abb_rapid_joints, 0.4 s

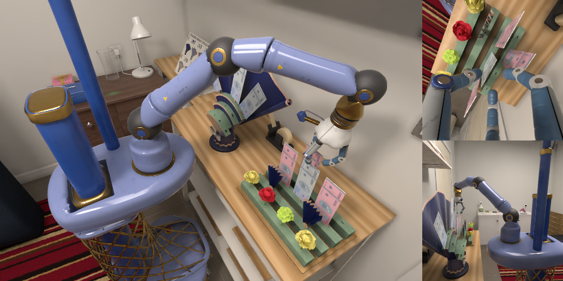R joints 29 42 -29 61 26 90 -55, 488 -353 263, -1 18 -98, 100 -1 -1, 39, tips 0 -28 146, 24 14 146, -24 14 146. Torso joints 593. Base. Camera -6 -645 754, 34 68 -65, 89 -46 -2
MoveAbsJ [29.4,42.3,-29.5,60.7,26.1,89.6,-55.2], vmax, fine, tool0;
g_MoveTo 39.1;
Set_thumb [0.0,-27.8,146.5];
Set_index [23.9,13.7,146.5];
Set_middle [-23.6,13.9,146.3];
Set_torso [593.3];
Set_base [0.0,0.0,0.0];

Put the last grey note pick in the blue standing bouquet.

MoveAbsJ [29.1,42.2,-29.5,60.9,26.0,89.4,-55.0], vmax, fine, tool0;
g_MoveTo 39.4;
Set_thumb [0.0,-28.2,146.2];
Set_index [23.6,13.4,146.2];
Set_middle [-23.5,13.7,146.3];
Set_base [0.0,0.2,0.0];
